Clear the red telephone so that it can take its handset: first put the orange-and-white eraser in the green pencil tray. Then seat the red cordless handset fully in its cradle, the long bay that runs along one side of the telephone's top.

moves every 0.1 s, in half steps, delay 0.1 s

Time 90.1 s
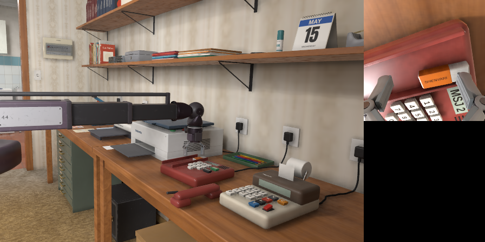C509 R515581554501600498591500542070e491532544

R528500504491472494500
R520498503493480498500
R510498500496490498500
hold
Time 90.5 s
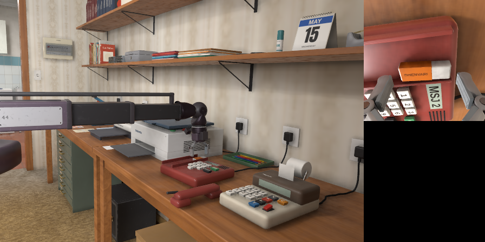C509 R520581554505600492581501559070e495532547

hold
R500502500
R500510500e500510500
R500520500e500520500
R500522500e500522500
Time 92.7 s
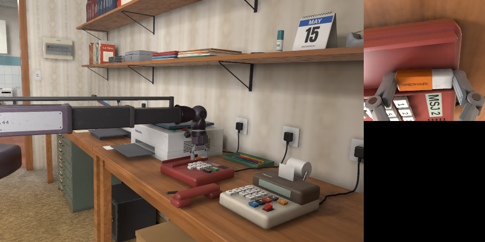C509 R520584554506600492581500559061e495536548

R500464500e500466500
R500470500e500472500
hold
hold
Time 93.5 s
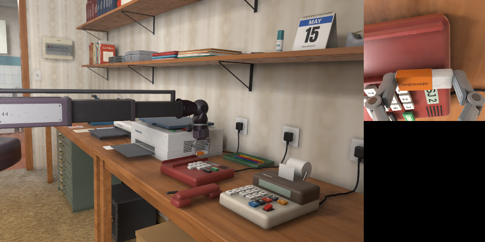C509 R522578556505600494583500555061e496530548

R556500538509532506500
R561500542511534504500
R564502545514534505500
R565500544512534503500
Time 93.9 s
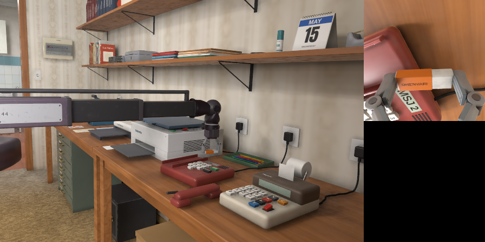C509 R535578564500600501594500534061e510529553

R568498544512534503500
R569498546512532503500
R574498545513532500500
R576498545513534500500
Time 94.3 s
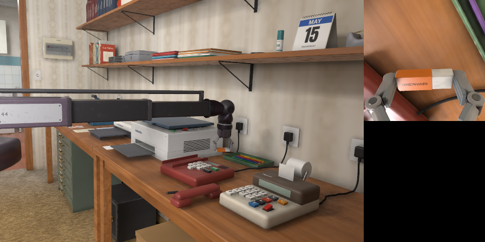C509 R550578574499599510600500509061e526529558

R578496544513534500500
R582496543513534498500
R581496541512532496500
R567496532510526497500
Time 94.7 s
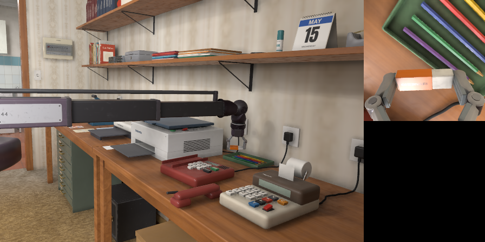C509 R568577584503598520599500483061e541529564

R548496521509518498500
R526498511504510499500
hold
hold
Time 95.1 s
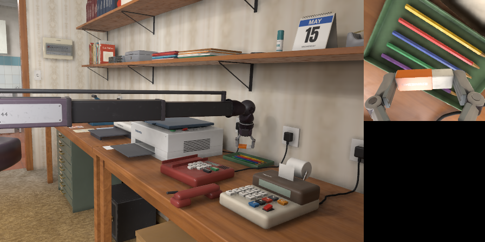C509 R577577588506597524596501471061e550529567

hold
hold
R500510500e500510500
R500526500e500526500
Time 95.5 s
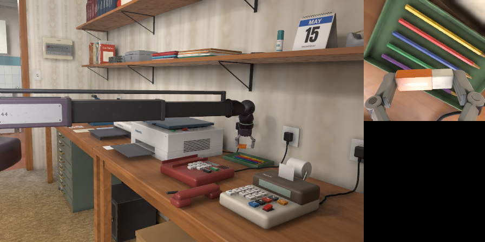C509 R577577588507597524596500472061e550529567

R500542500e498538501
R500550500e500544503
R500550500e500544503
R500544500e499544498
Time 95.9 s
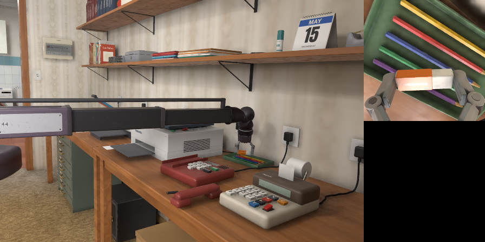C509 R577586588506597523596500472061e550537567

R500530500e499530498
hold
hold
hold
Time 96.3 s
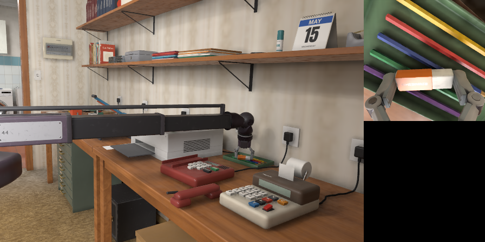C509 R576591588507597524596500472061e550544567

hold
hold
R500500500500500500510
hold
hold
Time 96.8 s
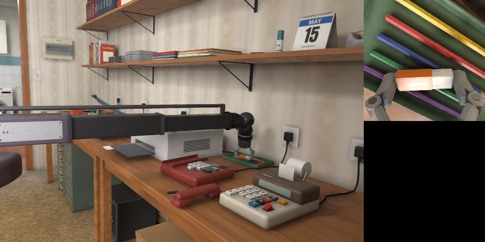C509 R577591588506597524596500472062e550543567

hold
hold
hold
R500496500
R500484500e500486500
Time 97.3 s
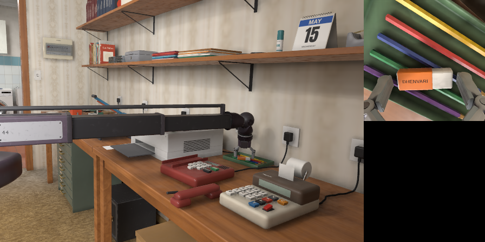C509 R577591588506597523596500472070e550543567

R500468500e500468500
R500454500e499460498
R500448500e498456497
R500450500e499456498
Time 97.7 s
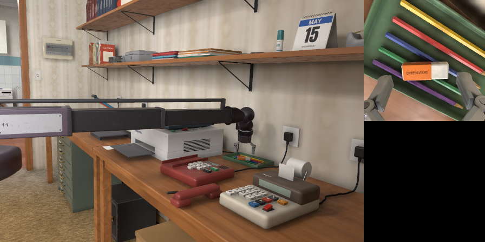C509 R577584588507597524596500472070e550537567

R500458500e500458500
R500476500e500476500
hold
hold
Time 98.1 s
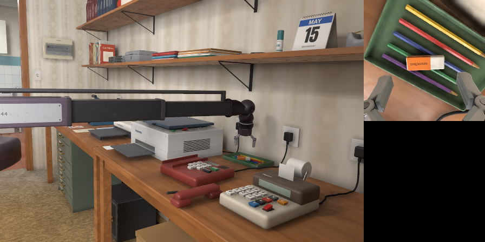C509 R577576588506597524596500472070e550529567

hold
hold
R486498475502504499500
R473498450502508499495
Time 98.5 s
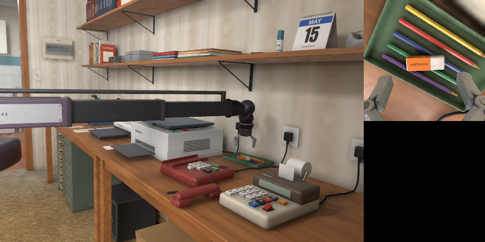C509 R576577588507597524596500471070e550529567

R460496430502512499500
R454498422503514498493
R452498416504516499500
R453498415504516499497
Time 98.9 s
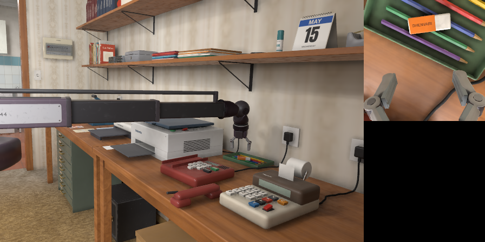C509 R567576572510596525593500462063e540529553

R455498416502514499500
R453498415502514499500
R453496415503514498500
R454496412503514498500
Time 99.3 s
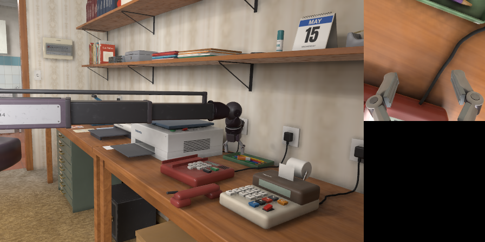C509 R557576554514595526588500452060e528529535

R452498413502514499500
R453500415502516499500
R455498414503516498500
R455498411503514498500
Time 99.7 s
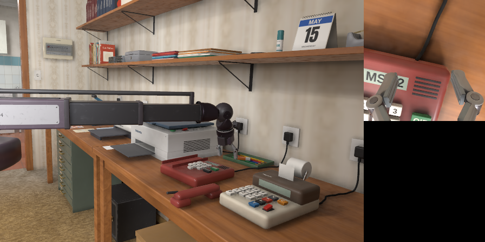C509 R547575535519595526582500442060e515529518

R454498412502514499500
R455498414502514499500
R455498414503514498500
R455498411503516498500
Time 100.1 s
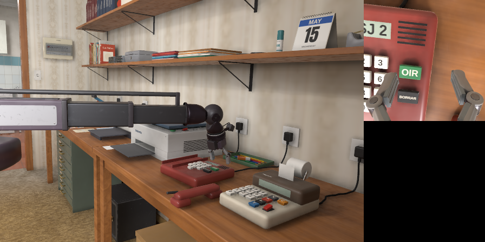C509 R537575515523594526575500434060e502529500

R455498411503516498500
R454498412500514497500
R454498409500514497500
R454498409503516498500
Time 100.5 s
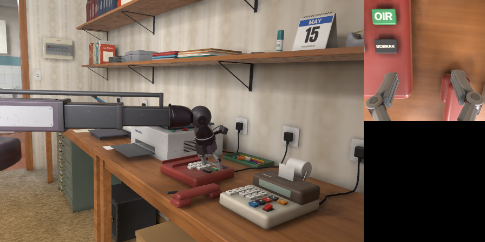C509 R526575496528593525567500426060e489529483

R454498409503516498500
R457498412500514497500
R464500429500510497500
R474500449500508500500
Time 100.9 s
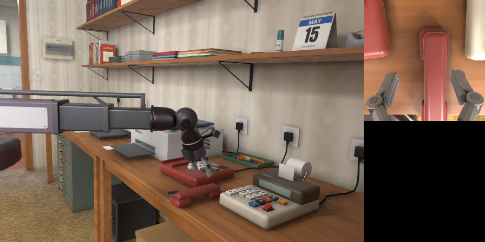C509 R517574476533592524559500419060e477529466

R487500472
R497500490500502500500
hold
R501500502
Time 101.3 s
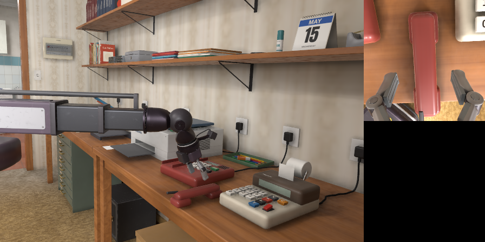C509 R514574471533591523556500417060e473529461

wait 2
R500504500
R500518500e498518501
R500534500e498534501
R500546500e501542502
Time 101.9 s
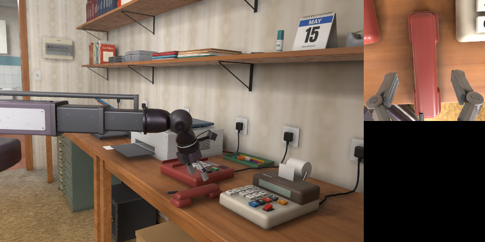C509 R514575471533591523556500417060e473531461

R500550500e502544503
R500548500e501544502
R500538500e498538501
R500520500e497520500
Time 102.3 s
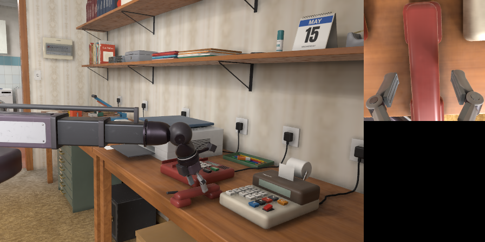C509 R514585471533592523556500417060e473541461

hold
hold
hold
hold
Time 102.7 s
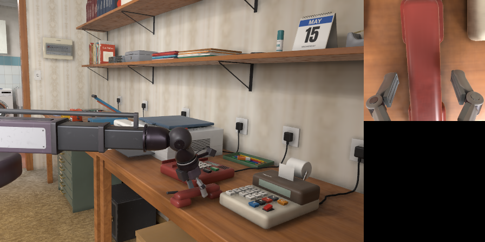C509 R514588471533591523556500417060e473543461

R500500500500500500460
R500500500500500500460
R500500500500500500460
R500500500500500500460
R500500500500500500460
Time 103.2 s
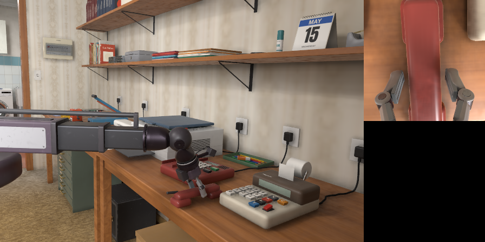C509 R514588471533591523556500417042e473543461

R500500500500500500490
R500500500500500500490
R500500500500500500490
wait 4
R500496500
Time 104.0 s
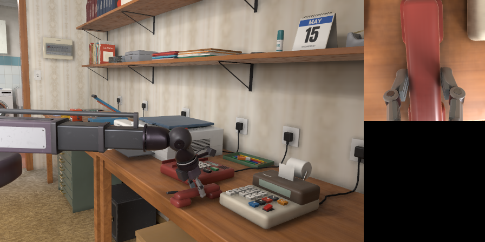C509 R514588471533591523556500417035e473543461

R500486500e500486500
R500468500e500470500
R500454500e497458500
R500444500e496454498
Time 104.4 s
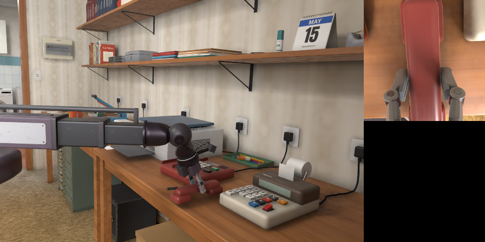C509 R514583471533591523556500417035e473540461

R500444500e496456498
R500450500e500456500
R500464500e502462503
R500482500
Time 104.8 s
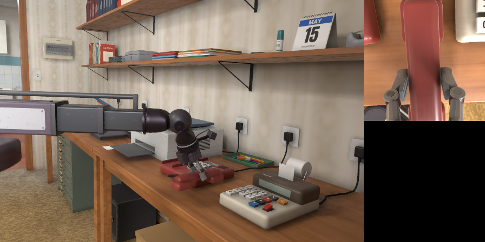C509 R514573471534591523556500417035e472530461

hold
hold
hold
hold
R496500525
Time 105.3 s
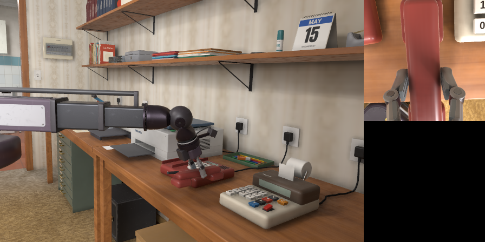C509 R514572471533591523556500417035e473527461

R494500555500498500500
R491500577499496498500
R489500591500496500500
R488500597500496500500
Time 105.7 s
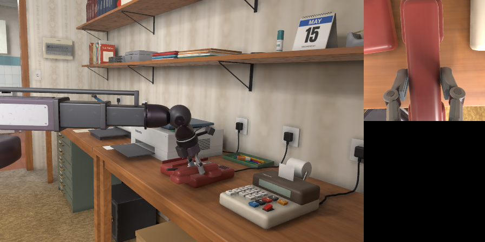C509 R513572482533592523557500418035e472527470

R489500596500496500500
R488500594
R488498594503496500500
R488498597
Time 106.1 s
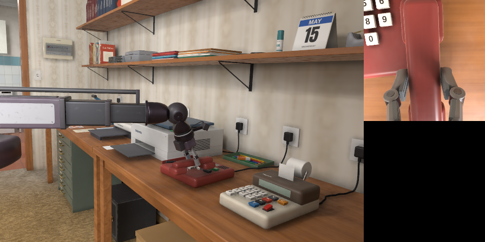C509 R511572503532592523559499419035e470527488

R489500596500496500500
R488500594500496500500
R488500594500496500500
R488500594500496500500
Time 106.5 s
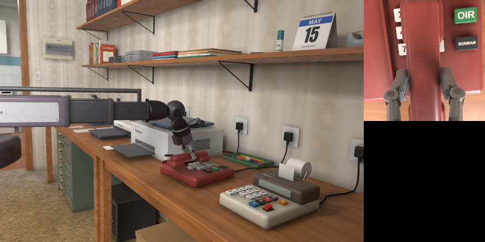C509 R508572524532592524561500421035e468527505

R489500591500496500500
R491500574
R492498553502498499500
R496498528
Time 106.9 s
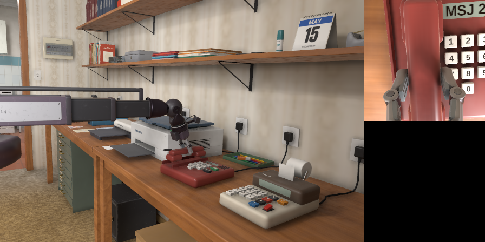C509 R506572543531592525563499423035e467527522

hold
hold
hold
hold
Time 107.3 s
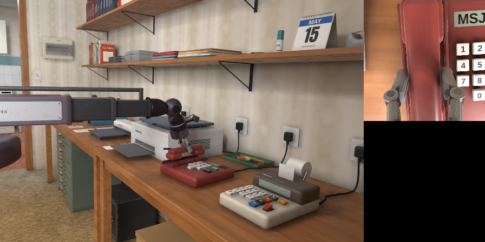C509 R505572547531591526564500423035e467527525

hold
R500502500
R500504500
R500504500
R500504500
R500506500
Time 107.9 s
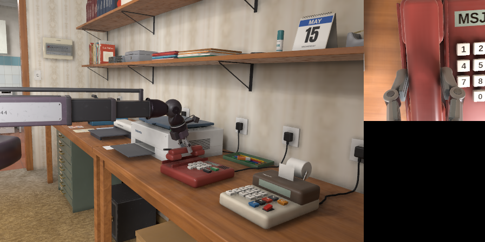C509 R505573547531591526564500423035e467528525

R500508500
R500508500
R500508500
R499510498
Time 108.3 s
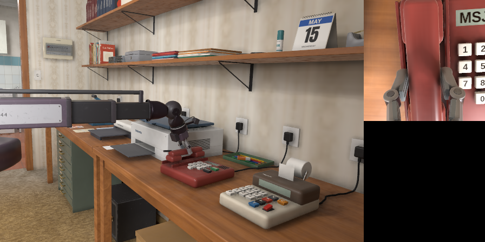C509 R505575547531591526564500423035e467530525

R499510498
R500510500
R500508500
R500508500
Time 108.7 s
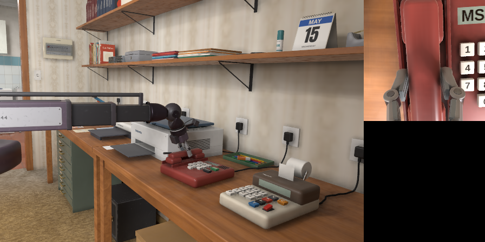C509 R505577547531591526564500423035e467532525

R500508500
R500508500
R500498500
hold
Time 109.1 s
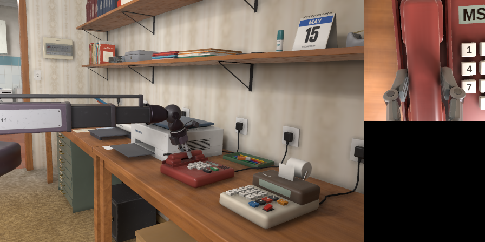C509 R505578547532591526564500423035e467534525

hold
hold
hold
R500502500500500500517
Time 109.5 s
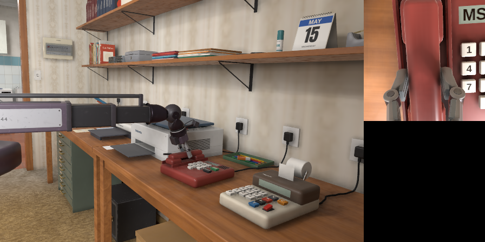C509 R505578547531591525564500423035e467533525

hold
R500500500
hold
hold
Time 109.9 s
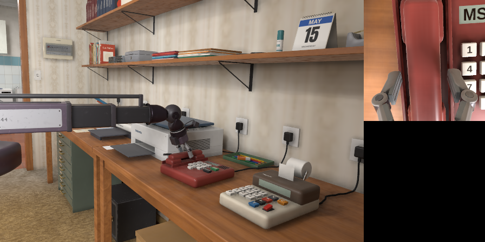C509 R505578547532591526564500423052e467533525

hold
R500498500
R500488500e500488500
R500474500e500474500
R500460500e499462498
R500448500e498456497
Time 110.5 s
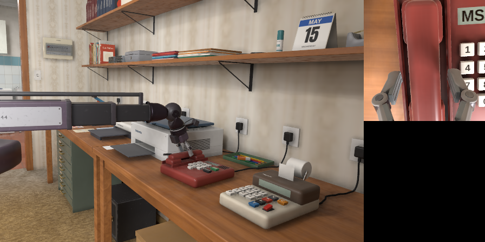C509 R505575547532591526564500423052e467531525

R500442500e495456496
R502444499e498456497
R502446499e499456498
R500446500e499456498
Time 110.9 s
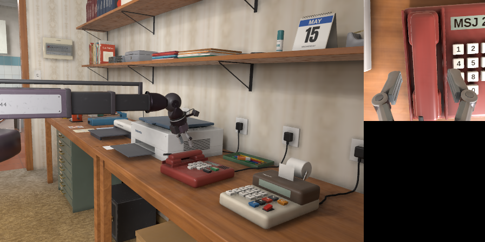C509 R505565547533591526564499423052e466521524

R500446500e497456500
R500446500e499456498
R500450500e500456500
R500462500e502460503
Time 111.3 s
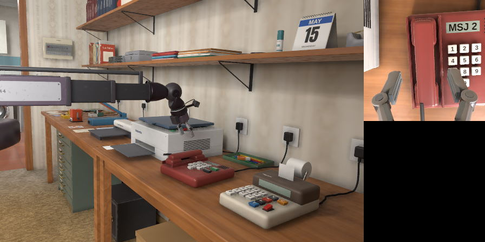C509 R505555547533591526564499423052e466511524

hold
hold
R500502500
hold
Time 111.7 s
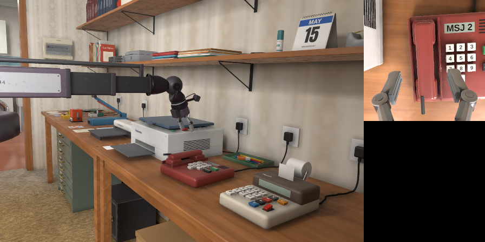C509 R505550547531591525564500423052e467506525

hold
hold
hold
hold
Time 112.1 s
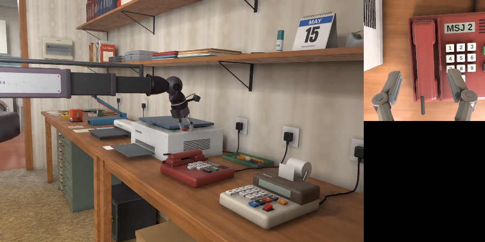C509 R505550547532591525564499423052e467506525

hold
hold
hold
hold
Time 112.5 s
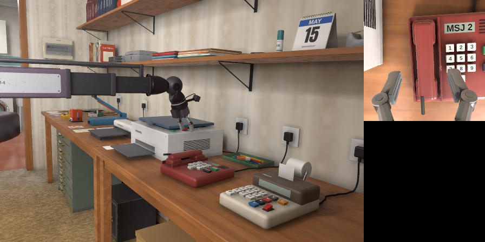C509 R505550547532591525564499423052e467506525

done
